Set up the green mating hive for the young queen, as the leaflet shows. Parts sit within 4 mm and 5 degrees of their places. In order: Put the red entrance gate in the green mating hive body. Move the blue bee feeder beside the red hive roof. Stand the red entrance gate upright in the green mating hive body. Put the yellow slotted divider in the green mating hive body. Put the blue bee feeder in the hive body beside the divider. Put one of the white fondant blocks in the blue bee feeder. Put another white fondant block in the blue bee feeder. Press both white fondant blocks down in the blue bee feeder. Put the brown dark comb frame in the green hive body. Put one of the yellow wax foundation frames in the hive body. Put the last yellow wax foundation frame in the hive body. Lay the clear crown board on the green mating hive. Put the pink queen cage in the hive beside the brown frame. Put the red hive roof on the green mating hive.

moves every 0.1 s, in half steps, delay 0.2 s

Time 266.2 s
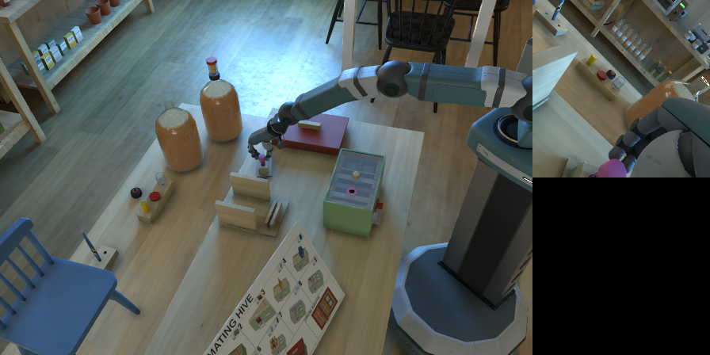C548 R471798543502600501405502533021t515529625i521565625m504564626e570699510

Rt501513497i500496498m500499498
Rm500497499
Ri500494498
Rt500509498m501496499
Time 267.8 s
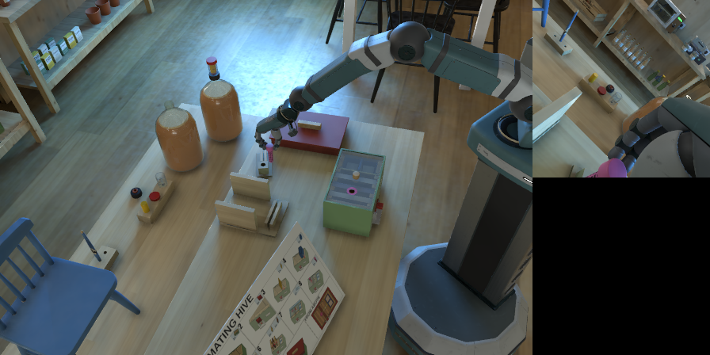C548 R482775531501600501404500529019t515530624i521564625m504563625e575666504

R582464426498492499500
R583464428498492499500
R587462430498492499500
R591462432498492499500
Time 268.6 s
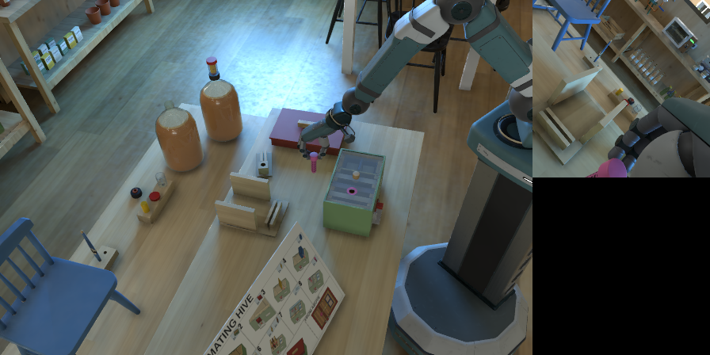C548 R518759502500600501402500518019t515530624i521564625m504563625e596634491

R590502447498492499500
R572520458498492499500
R546532472
R520534485
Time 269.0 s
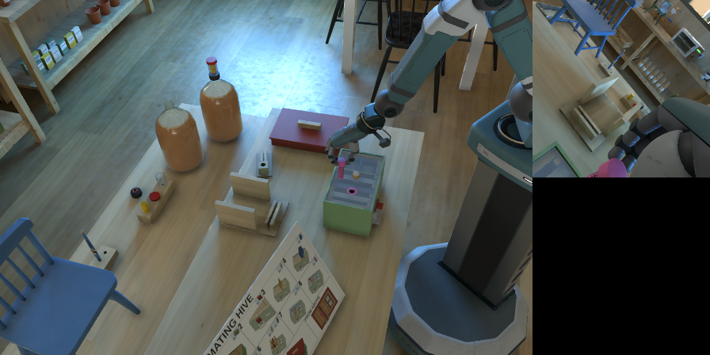C548 R537756490499600500401499512019t515530624i521564625m504563625e607625486

R505526494t501510497m500495498
R501514498
R500504500
hold
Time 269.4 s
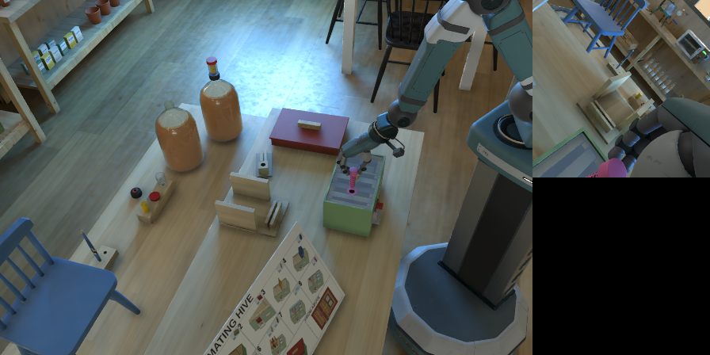C548 R543762487500600500401500510019t515530624i521564625m504563625e604627485

hold
R500504500503496499500
R500510500505492498500
R498514499505492498500
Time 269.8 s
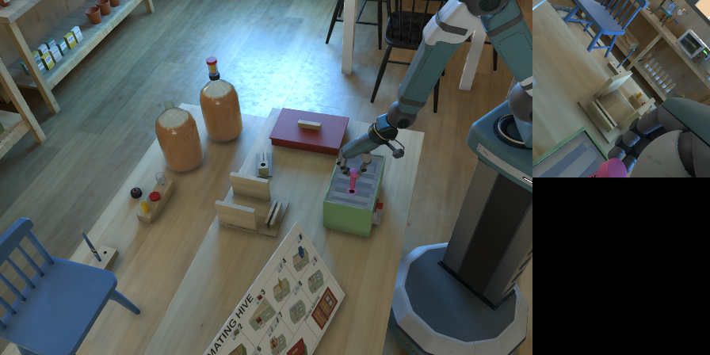C548 R543763487500600500400500510018t516530624i521564625m504563625e603627485

R498514499504494500500
R500512500
R500512500
R500512500
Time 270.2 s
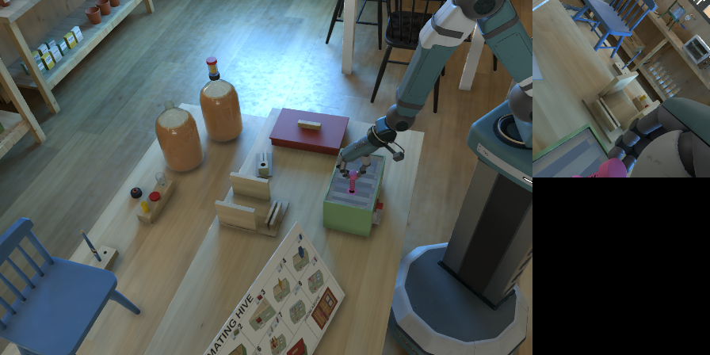C548 R543765487501600503400500505018t516530624i521564625m504563625e601629485

R500512500
R500510500
R500510500
hold
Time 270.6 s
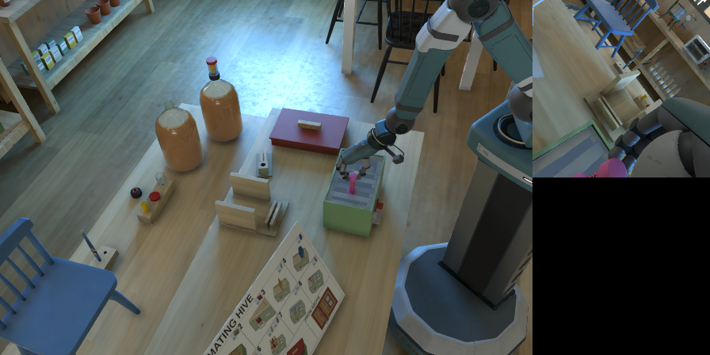C548 R543768487500600503400500505018t516530624i521564625m504563625e599631485

hold
hold
R503516499
R503534499
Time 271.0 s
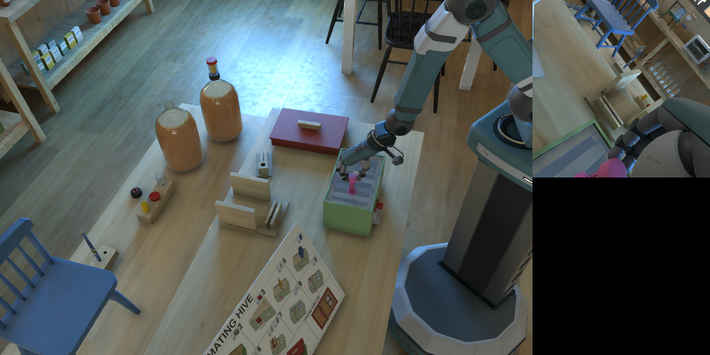C548 R543769487500600503400500505018t516530624i521564625m504563625e597632485

R501548498
R500552500
R500544500
R500530500
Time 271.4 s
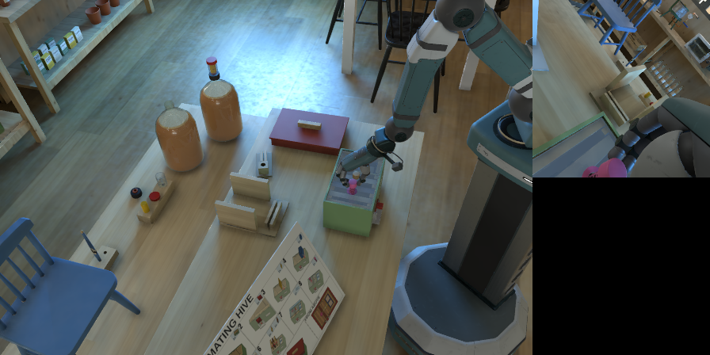C548 R544776487501600503400501505018t516530624i521564625m504563625e592636485

R501514498
hold
R500500500500502500500
hold
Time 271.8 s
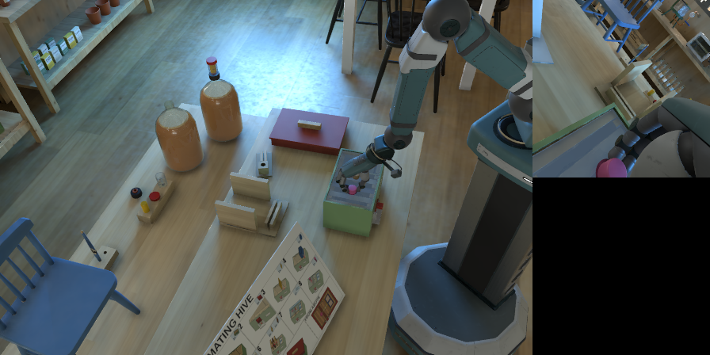C548 R544781487501600503400500505018t516530624i521564625m504563625e587642486

hold
R500500500500500500500t501507498i499496499m500497498
Rt500502500i500499500m500499500
Rt500499500i500501500m500501500
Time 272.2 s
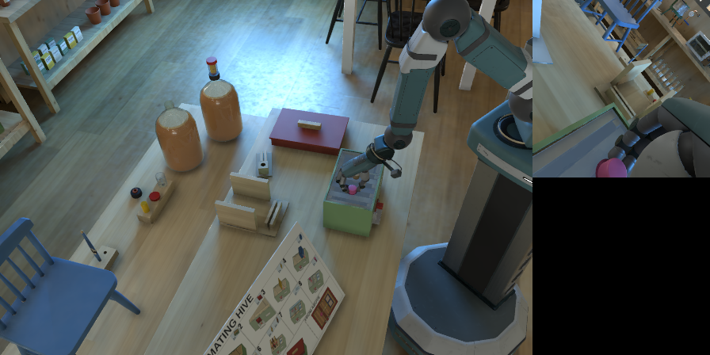C548 R544781487501600503400500505019t516530624i521564625m504563625e587642486

Rt500497500i500503500m500503500
Rt500495500i500505500m500505500
Rt500494500i500507500m500508500
Ri500504500m500505500
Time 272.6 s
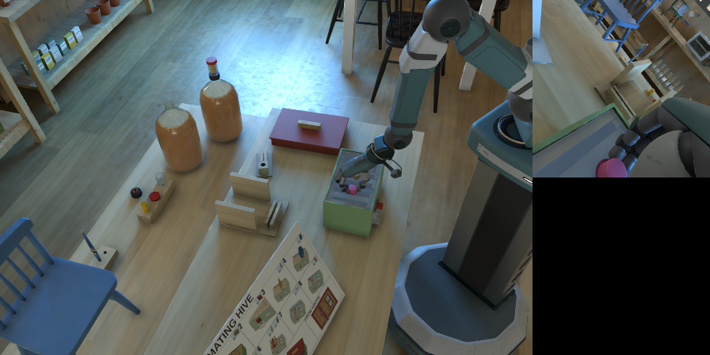C548 R544781487501600503400500505023t516528624i521566625m504565625e587642486

Rm500503500
R500498500
R500490500t499500500
R500478500t499494500i500506500m500506500
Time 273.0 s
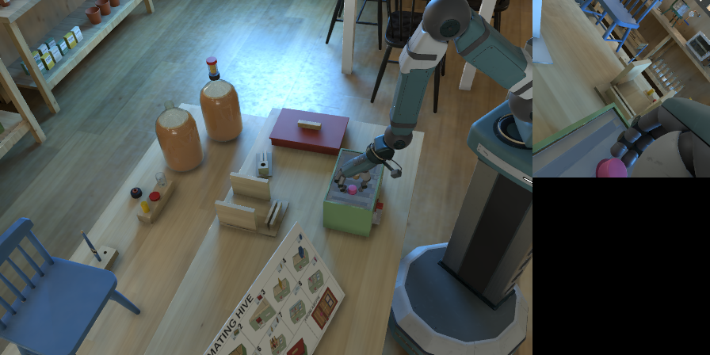C548 R544781487501600503400500505034t516523624i521571625m504571625e587642486

R500462500t500482500i500518500m500518500
R498452505t500471500i500528500m500524501
R488446527502504501500t501475500i500525500m500528500
R477450555506506501500t500481498
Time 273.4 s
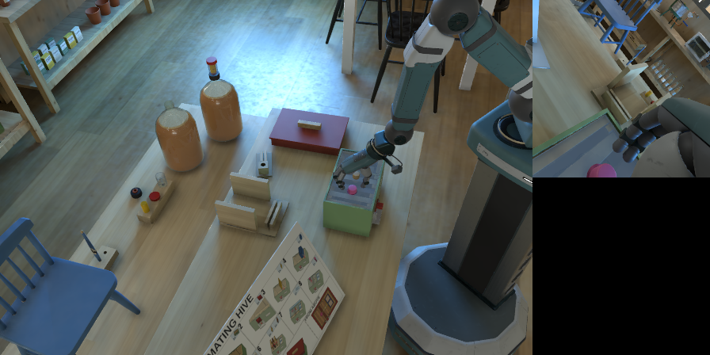C548 R543776487500600503400500505055t515512625i521583626m504582625e590638486

R469468583509508500500i500507498m500511499
R468488600509510500500
R468500608511510501500
R471504612511510501500
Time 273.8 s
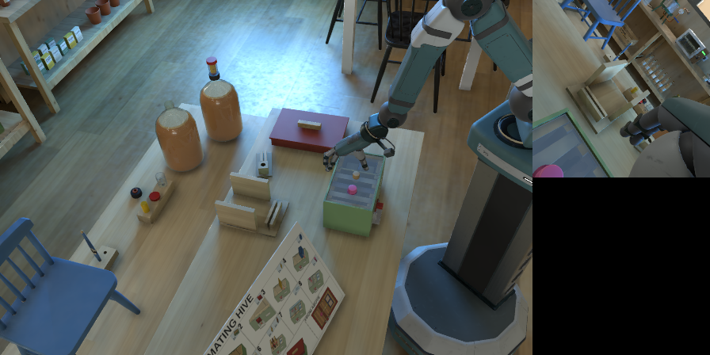C548 R539768499500600507400500510096t515489623i521603625m504606625e597632489

R472508610512510499500
R470512609509508500500
R471520608509508500500
R469524607509508500500
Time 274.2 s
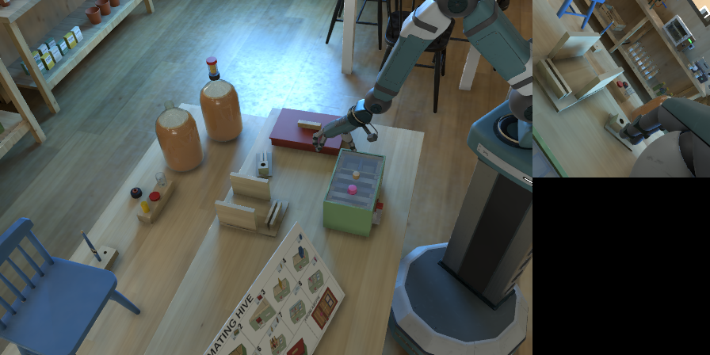C548 R532769521502599514401499517096t515488623i521601626m504606625e596636499

R467528606507508499500
R466530603507506499500
R468532604507506499500
R470530605507506499500
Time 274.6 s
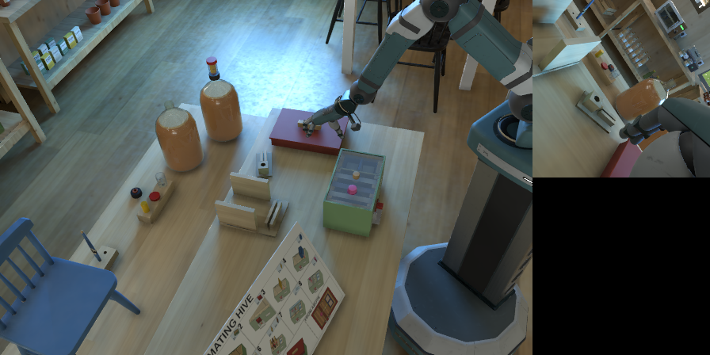C548 R525774543504598519403499522096t515488623i521601626m504606625e591644509

R474530605507506499500
R479530605507506499500
R483530604507506499500
R487534604507506499500
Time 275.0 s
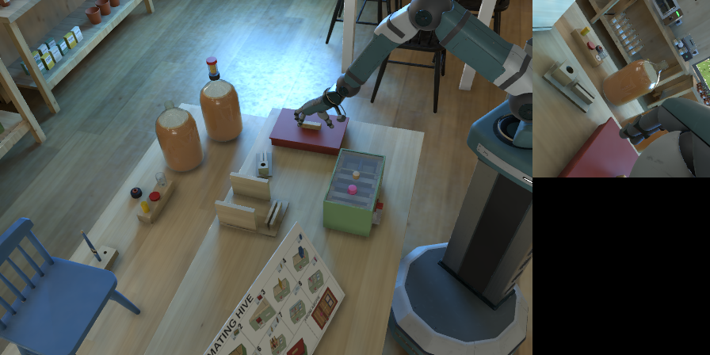C548 R519780564506597523404500526096t515488623i521601626m504606625e588655519

R491546593505506498500
R494554576504504500500
R497540545
hold
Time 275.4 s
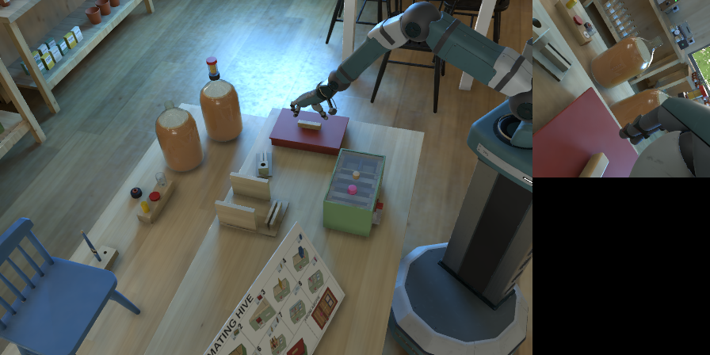C548 R516789584509596526405501530096t515488623i521601626m504606625e586669529

R502500501502500501500
hold
R500504500
R498526499
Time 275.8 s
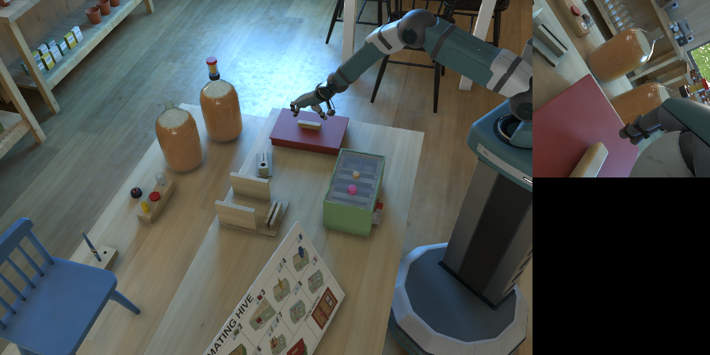C548 R516792588509596527405500531096t515488623i521601626m504606625e586675531

R501548498
R501548498
R500536500
R501524498
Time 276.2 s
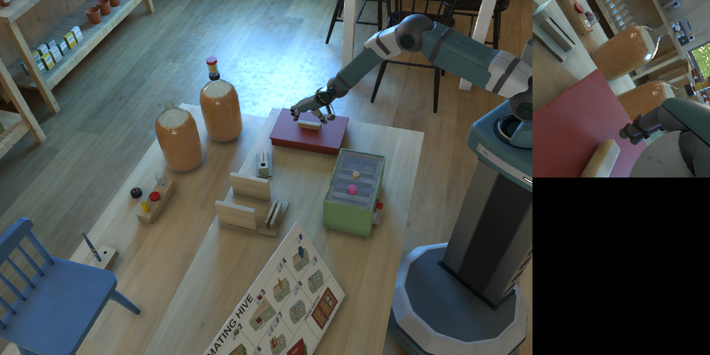C548 R516799588509596527405500531096t515488623i521601626m504606625e585679532

R501516498
R501510498i500505498
hold
R502504501i500504498
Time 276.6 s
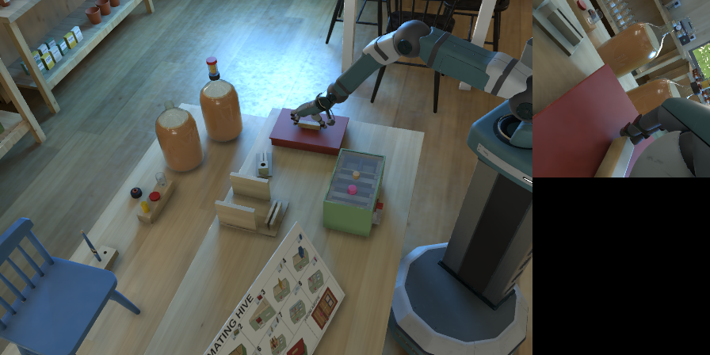C548 R516803588508596527405500531096t515488623i521603625m504606625e584684533

Ri500504499
Rt500505501i500501500m500495500
Ri500499500
Rt500506501i500499500m500495500
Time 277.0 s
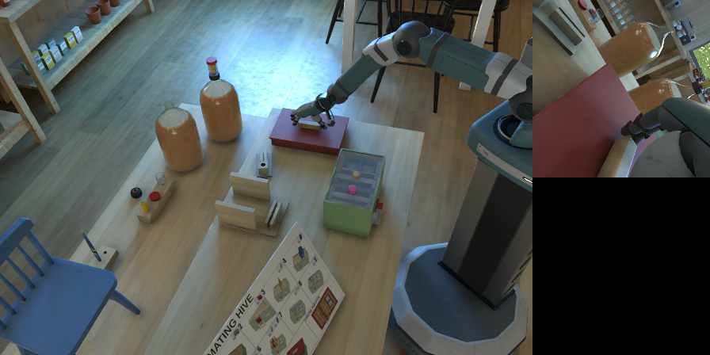C548 R516804588509596527405500531096t515488623i521606624m504606625e584684533

Rt500507500m500495500
Rt500502500m500495500
Rm500495500
Rm500495500
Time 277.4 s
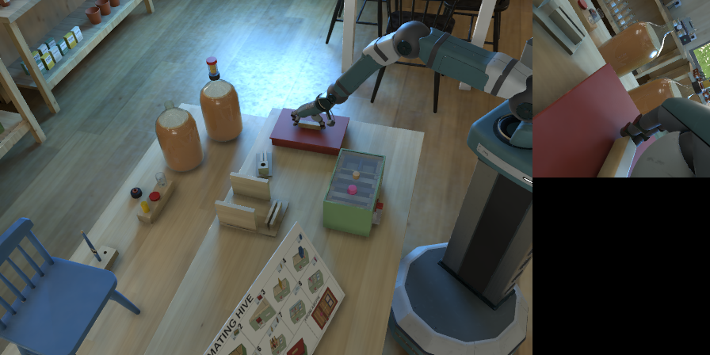C548 R516803588509596527405500531093t515494624i521603625m504599625e584684533

Rt500501501m500495500
Rt500505501i500501500m500499500
Rt500515502i500495501m500498500
Rt500525502i500489503m500495500
Rt500528501i500485503m500490500
Rm500488500
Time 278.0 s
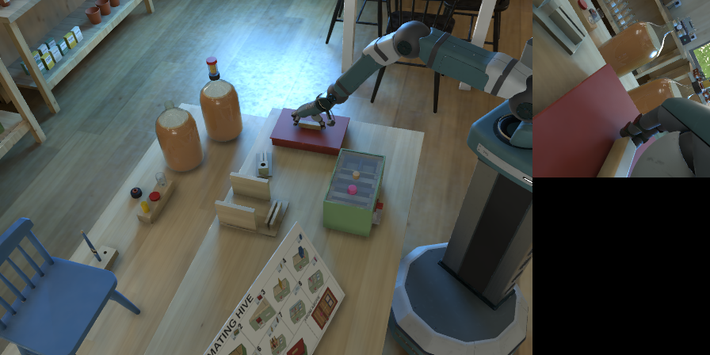C548 R516803588509596527405500531090t515494624i521602625m504597625e584684533

Ri499485503
R500498500t501525501m501487500
R500490500i498488502
R501478503
